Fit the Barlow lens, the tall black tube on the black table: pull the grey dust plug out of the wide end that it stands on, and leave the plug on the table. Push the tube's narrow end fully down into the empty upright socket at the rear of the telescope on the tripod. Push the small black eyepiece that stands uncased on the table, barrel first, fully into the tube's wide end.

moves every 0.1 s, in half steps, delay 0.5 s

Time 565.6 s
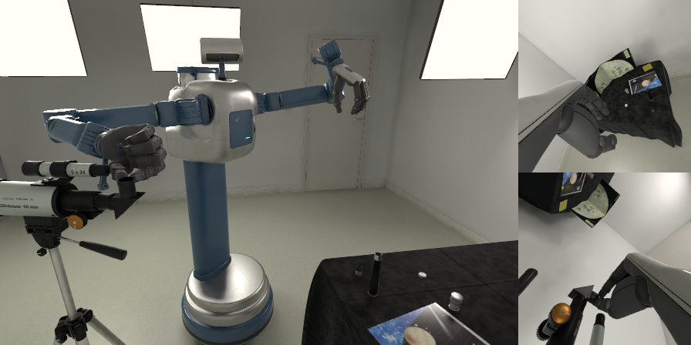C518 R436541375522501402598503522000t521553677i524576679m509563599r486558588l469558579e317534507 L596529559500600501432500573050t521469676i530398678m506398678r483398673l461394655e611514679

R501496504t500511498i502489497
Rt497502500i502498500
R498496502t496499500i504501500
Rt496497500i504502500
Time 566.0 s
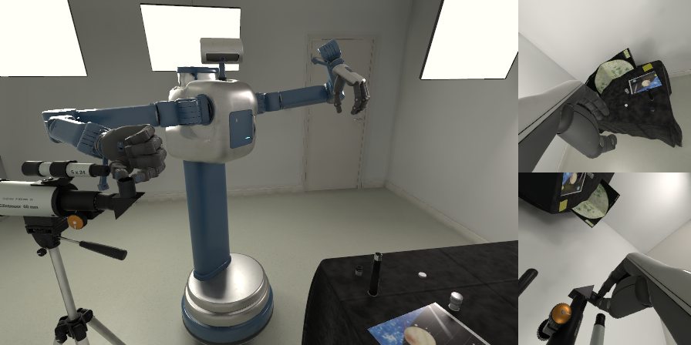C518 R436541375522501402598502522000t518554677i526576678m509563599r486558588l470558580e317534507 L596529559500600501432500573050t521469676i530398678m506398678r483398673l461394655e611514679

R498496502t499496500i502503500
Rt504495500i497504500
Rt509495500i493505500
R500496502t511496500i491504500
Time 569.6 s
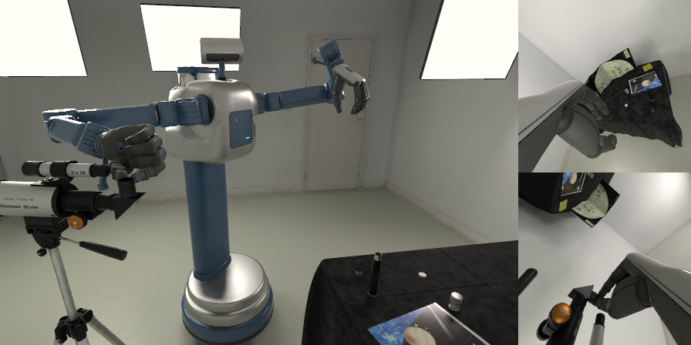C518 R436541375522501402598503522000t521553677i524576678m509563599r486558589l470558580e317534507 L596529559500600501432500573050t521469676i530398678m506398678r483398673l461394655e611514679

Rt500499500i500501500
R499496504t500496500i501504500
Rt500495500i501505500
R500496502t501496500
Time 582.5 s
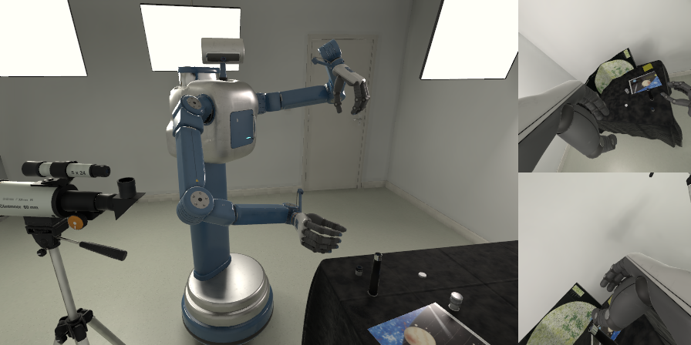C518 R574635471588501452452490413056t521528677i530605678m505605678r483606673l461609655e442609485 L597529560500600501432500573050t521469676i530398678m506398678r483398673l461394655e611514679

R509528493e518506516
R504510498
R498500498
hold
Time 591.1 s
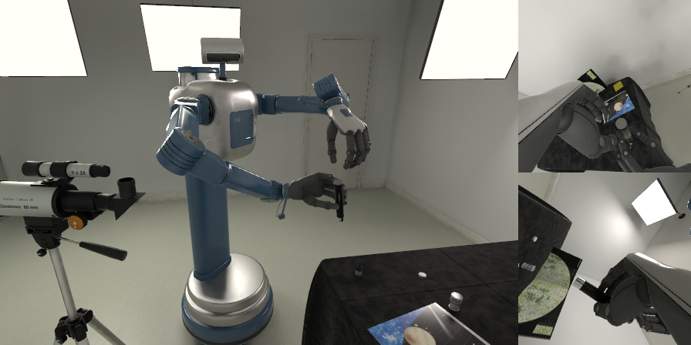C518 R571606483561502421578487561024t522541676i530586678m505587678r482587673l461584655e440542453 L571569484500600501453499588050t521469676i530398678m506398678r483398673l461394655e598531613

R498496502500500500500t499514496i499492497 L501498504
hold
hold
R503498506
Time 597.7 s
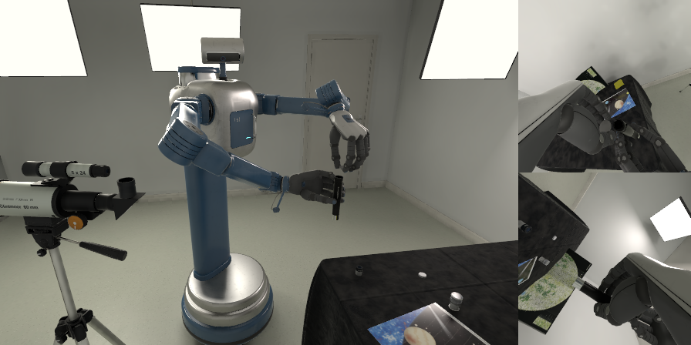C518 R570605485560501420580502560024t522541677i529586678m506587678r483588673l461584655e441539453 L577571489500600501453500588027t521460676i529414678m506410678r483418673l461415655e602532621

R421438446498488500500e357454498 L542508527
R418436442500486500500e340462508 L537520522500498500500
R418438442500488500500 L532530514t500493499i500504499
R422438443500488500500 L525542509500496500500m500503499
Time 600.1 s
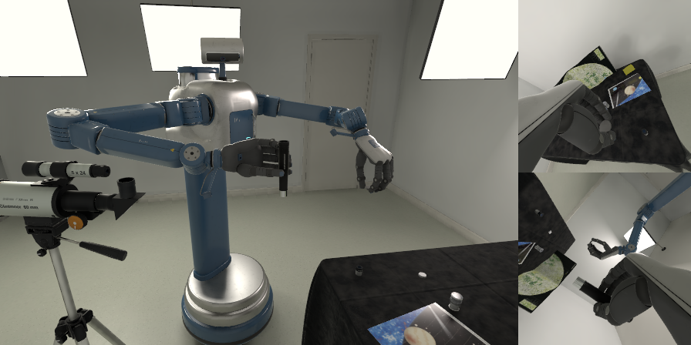C518 R514561444582502443557502582024t522541677i529586678m506587678r483587673l461584655e341531479 L606598500500600501449499586027t521460677i530415678m505411678r483418673l461415655e607546638

R429440450500502500500 L521554503500496498500e493524495
R436444458500514500500 L520554501e493522491
R445448465498526500500 L520552501498496500500t500493499e493524491
R450450470498534498500 L521554503498496500500t500494499i500502500
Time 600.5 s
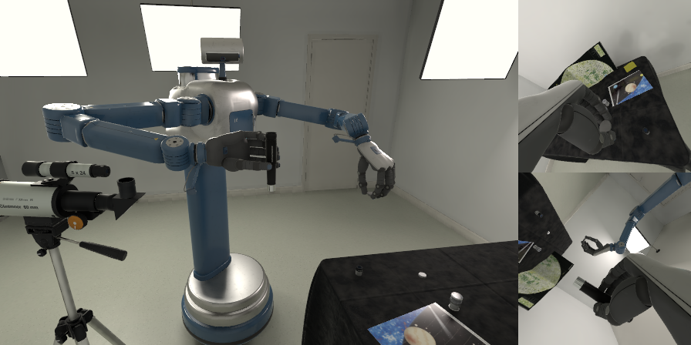C518 R500551435586502450550502586024t522541677i529586678m506587678r483587673l461584655e334526485 L610607500500600501447499585027t521460677i530415678m505411678r483418673l461415655e606551638

R452454474500540498500t499509498r499499500 L521552505
R452456474500542498500 L521552503498496498500t500493498i500503499
R454458474500542500500 L520554501i500504499
R456458473498540500500 L520554501500496498500
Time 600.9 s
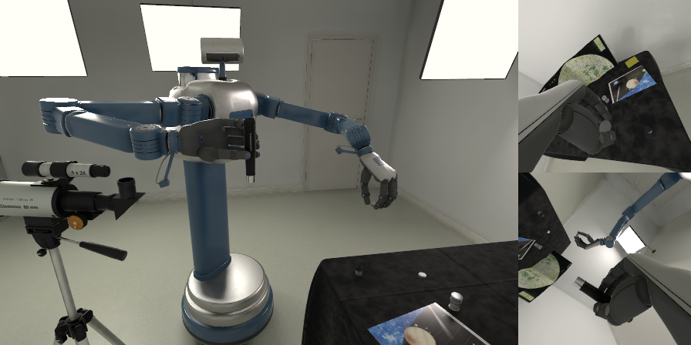C518 R488542425584503446554502584024t522541677i529586678m506587678r483587673l461584655e328522493 L614617500500600501445499584027t521460677i530415678m505411678r483418673l461415655e605556638

R456458473500540500500 L520554501500496500500
R454458474500540498500 L520552501e488522487
R456456473500540498500i501496499r500498499 L520552501498496498500e488520487
R456458471498542500500 L521552503498496498500e488522485
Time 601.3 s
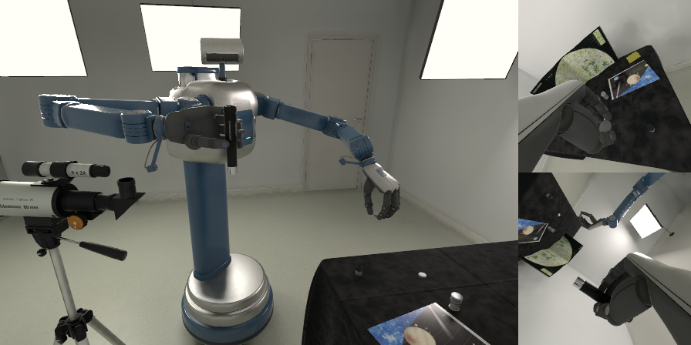C518 R478533418566503425575502566024t522541677i529586678m506587678r482588673l461584655e321519502 L618629500500600501443500582026t521460677i530414678m505410678r483418673l461415655e603562637

R456458471498542500500e510462497 L519554504498496498500e488524483
R458460471498540500500e513464490 L520552501498496498500e486526484
R458458469500540500500e516472484 L520552501
R456458467500542500500e523480473 L519552504500496500500
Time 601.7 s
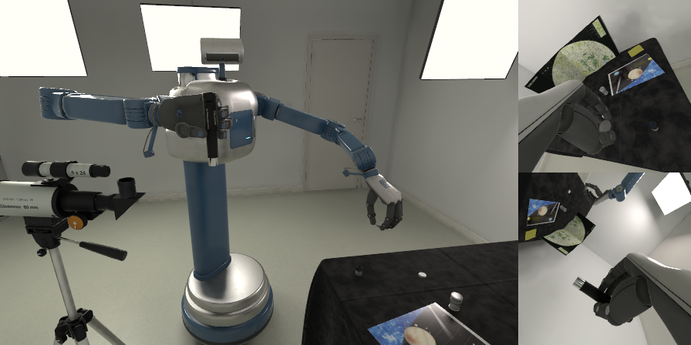C518 R468525410543503410590502543024t522541677i529586678m506587678r482587673l461584655e318513508 L622640499499600501442499581026t521460676i530414678m505410678r483418673l461415655e601566636

R456458467498542500500 L516550502
R458458467498540500500 L510546501
R460460467498540500500 L504546503498498498500
R462466458500538500500 L502540504
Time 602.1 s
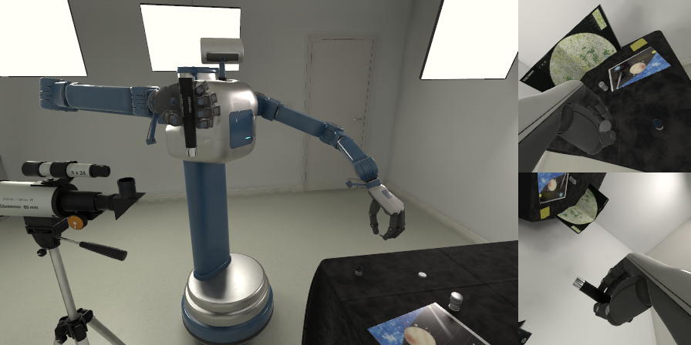C518 R458516403516503401599503516024t522541677i530586679m506587678r481587673l461584655e320505508 L626651499500600501439500580026t521460676i530414678m505410678r483418673l461415655e599571634

R467476448500532500500 L501538504
R475490433500524500500 L501540504t500496499i499502499
R485508417498514502500 L498540502t500495499i499503499m501503499
R495524414498506502500 L500540502t500495499
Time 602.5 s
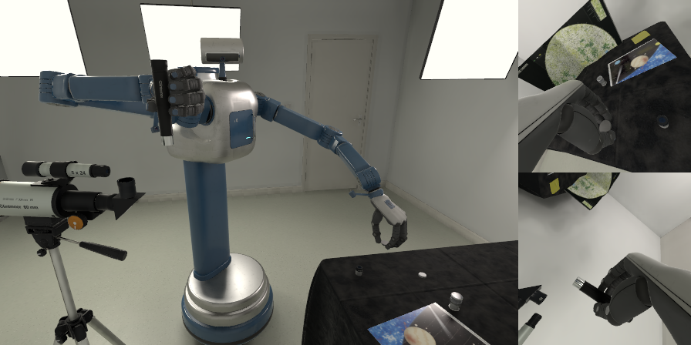C518 R447508395488503401599503488024t522541677i531586679m506587678r481587673l461584655e324502502 L629662499499600501438499579026t521460676i530414678m505410678r483418673l461415655e596576631

R500534421 L498538502e485514480
R501538445 L499536504
R500538472 L501528504
R501532492 L501524506i500502499
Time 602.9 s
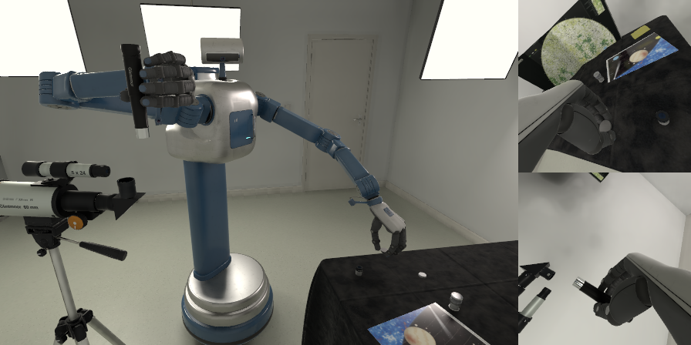C518 R440504383468503405595503468024t522541677i531586679m506587678r481587673l461584655e331506493 L630671499500600500438500578026t521460676i530414678m505410678r483418673l461415655e593580630

R500522502 L499514504
R501510504
L498500502t500495499
hold
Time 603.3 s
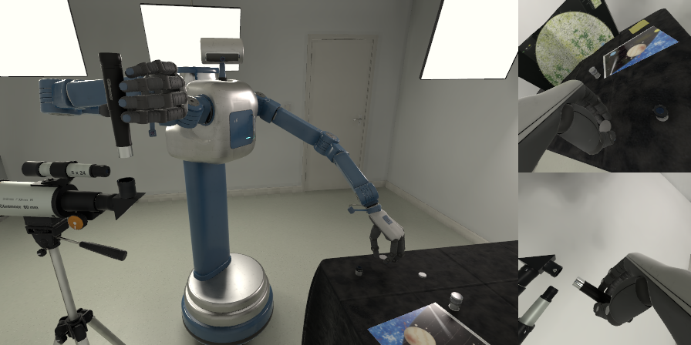C518 R440513368466502406594503466024t522541677i531586679m506587678r481587673l461584655e335509488 L630680499500600501438499578027t521460676i529414678m506410678r483418673l461415655e591583628

hold
hold
hold
hold
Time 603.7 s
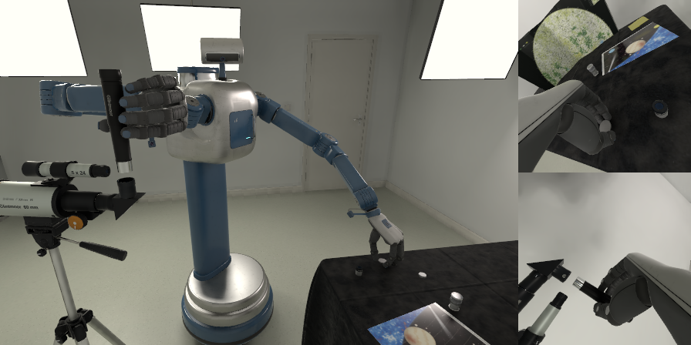C518 R440516367466502406594504466024t522541677i531586679m506587678r481587673l461584655e335510487 L630682500500600500438500578027t521460676i530414678m506410678r483418673l461415655e590584628

R499496506
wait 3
R499498504 L498500502
L498504502
R499496504 L499508504
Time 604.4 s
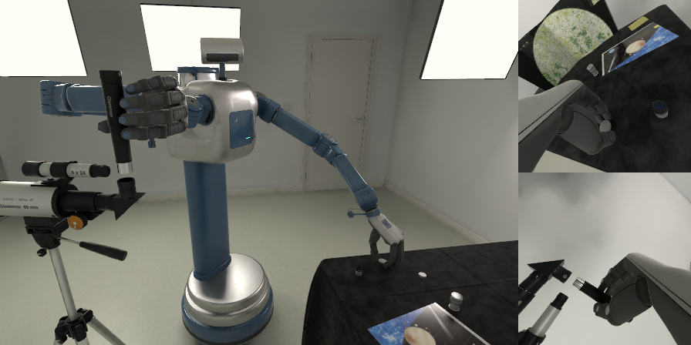C518 R440516367466502406594504467024t522541677i531586679m506587678r481587673l461584655e335510488 L630682499500600500438500578027t521460676i530414678m506410678r483418673l461415655e590584628

L501510504
L500510502
L498496502
Lt501493499
Rt499509498i499495498m499497499r501499500
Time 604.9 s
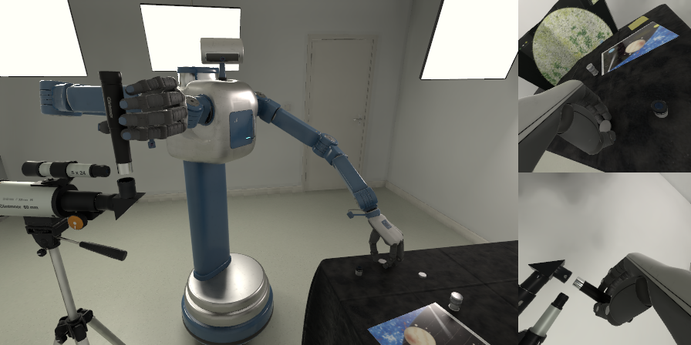C518 R440516367466502406594504467024t522541677i531586679m506587678r481587673l461584655e334510488 L629683499500600500438500578027t521460676i530414678m506410678r483418673l461415655e590585627

hold
hold
hold
Lt500494499
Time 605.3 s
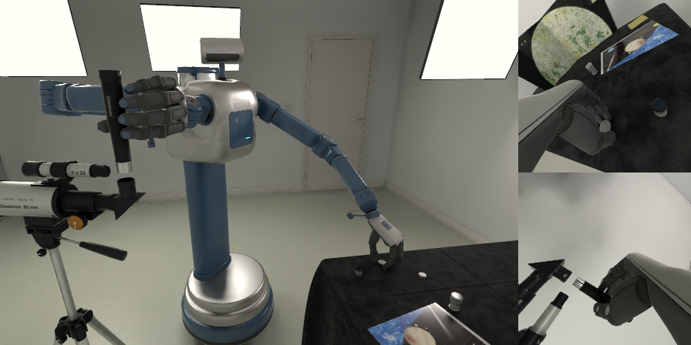C518 R440516367466502406594504467024t522541677i531586679m506587678r481587673l461584655e335510488 L629684499500600500438500578027t521460676i530414678m506410678r483418673l461415655e589585627

L500498502t500497500i500501500m500502500
Lt500501500i500499500m500499500
Lr500499500l500499500
Li500499500
Lt500501500i500499500m500499500r500498500l500498500
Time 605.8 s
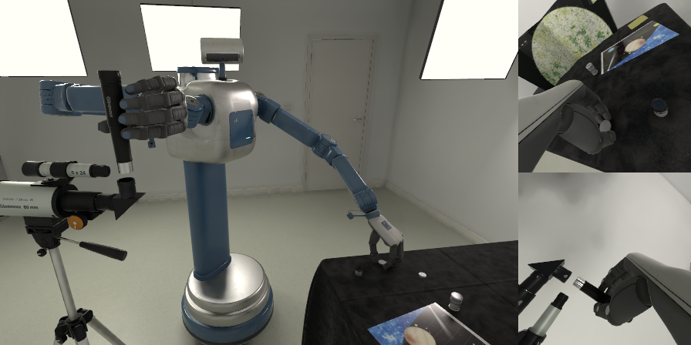C518 R440516367466502406594504467024t522541677i530586678m505587678r482587673l461584655e334510488 L629684499500600500438500578026t522460677i530414678m506410678r483418673l461415655e589585627

Lt500502500i500498500m500498500r500498500l500498500
Lt500506500i500494500m500494500r500494500l500494500
Lt500507500i500491500r500490500l500490500
Lt500506500r500488500l500489500
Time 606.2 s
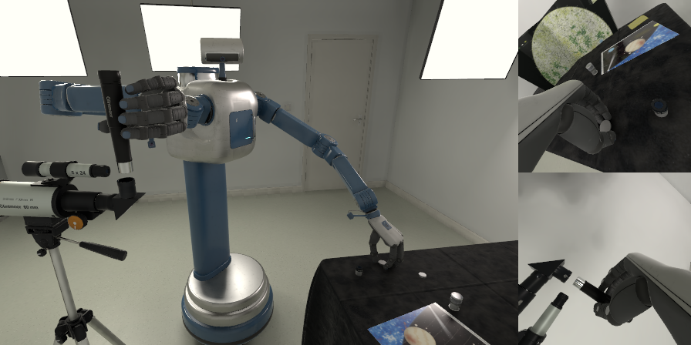C518 R440516367466502406594504467024t522541677i530586678m505587678r482587673l461584655e334510488 L630684499500600500438500578029t522461677i530413678m506409678r483417673l461414655e589585627

Lt500504500l500491500
hold
Lt500501500
Lt500499500
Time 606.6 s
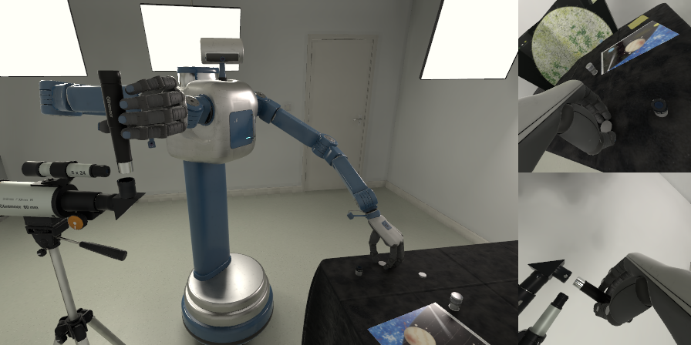C518 R440516367466502406594504467024t522541677i530586678m505587678r482587673l461584655e334510488 L630684499500600500438500578039t522465677i530407678m506404678r483411673l461408655e589585627

Lt500498500
Lt500497500i500501500
Lt500493499i500503499m500502499
Lt500492499i500504499
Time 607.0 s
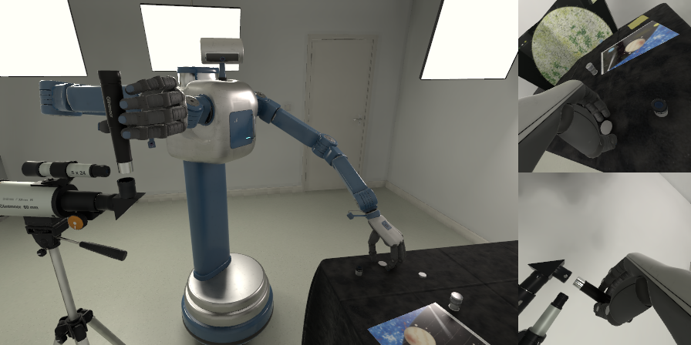C518 R440516367466502406594504467024t522541677i530586678m505587678r482587673l461584655e334510488 L630684499500600500438500578044t522468677i530403678m506403678r483402673l461399655e589585627

R499498506496500501500 Lt500493499
R497502510492500499500 Lt500502501i500497501m500499501
R496506515486500498500
R496504513488500500500
R497500506 Lt500503500m500499500
hold
Lt500501500
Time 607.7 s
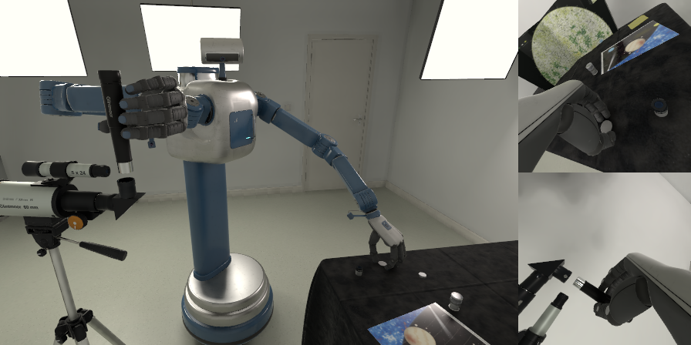C518 R440516368466501406594503467024t522541677i530586678m505587678r482587673l461584655e334510488 L630684499500600500438500578033t522460676i530407677m506405677r483402673l461399655e589585627

hold
R495506511488500500500 L499488504t500499500
R494518519475500497500 L499476504
R497520521477500497500 L501450504
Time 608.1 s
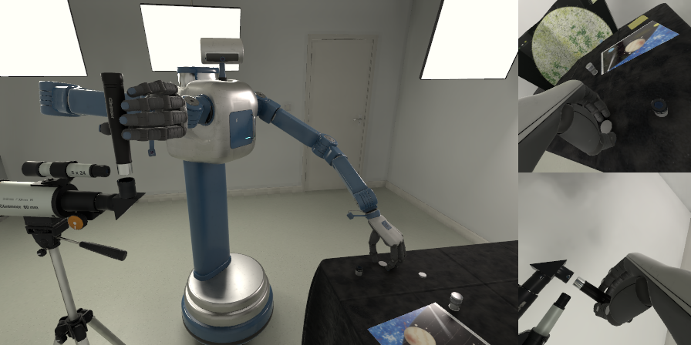C518 R439517369467495406594501467024t522541677i530586678m505587678r482587673l461584655e333510489 L630684499500600500438500578040t521464677i530403678m506403678r483402673l461399655e589585627

R498510512488500500500 L499428504
R499502506 L500414518
R499500504 L499412536500498502500e533462540
R499498506 L504422564500494502500e538464562
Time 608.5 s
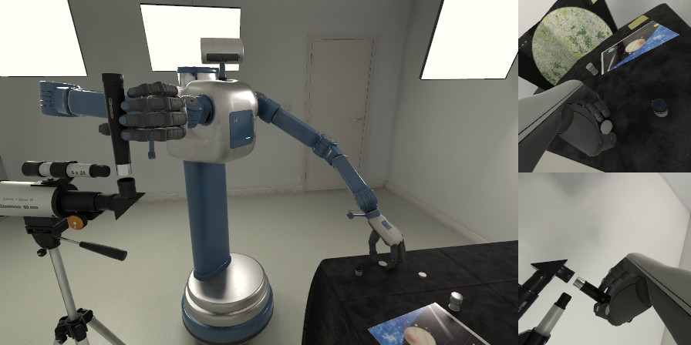C518 R439519370467488406594498467024t522541677i530586678m505587678r482587673l461584655e333511489 L630682500500600500438500578040t521464677i530403678m506403678r483402673l461399655e590584628

R499498508 L503436584500490502500e534472578
R499498510 L503452602502488502500e529480587
R497496510t498510498i500496499m501496499r500498499 L502454609502488502500
R497498504504500499500 L504458612502488504500
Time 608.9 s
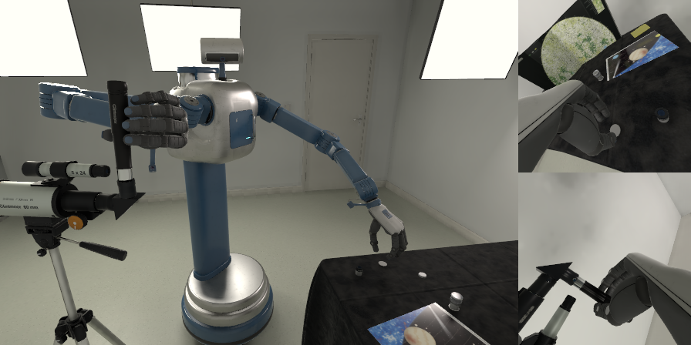C518 R439521371467483407594496467024t522541677i530586678m505587678r482587673l461584655e333511489 L630667502501600500437501578040t521464677i530403678m506403678r483402673l461399655e596579635

R498498498508500501500 L502460615502488504500
R501496494512502502500 L504460614502488504500
R503494492516502502500 L502460613502488502500e509470590
R503494490521500503500 L502460613502488502500
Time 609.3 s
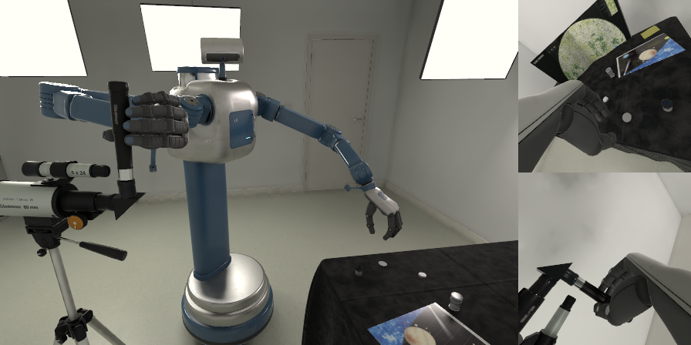C518 R438521372467483407594496467024t522541677i530586678m505587678r482587673l461584655e332511489 L630655521502600499431502573040t521464677i530403678m506403678r483402673l461399655e602574655

R502494488523500503500 L502460613502488504500
R501494492516500502500 L502460615502488504500
L504460614504488503500
L504458612504488501500e489462588
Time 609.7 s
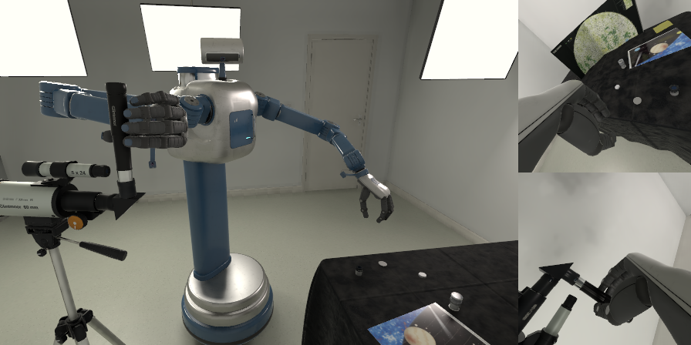C518 R439521371466490406594499466024t522541677i530586678m506587678r482587673l461584655e333510489 L631647543501600498425502566040t521464677i530403678m506403678r483402673l461399655e605570676

L502458613502488502500e485458589
L502458613502488502500e479460591
L502460615502488504500e475458588
L504460614502486504500
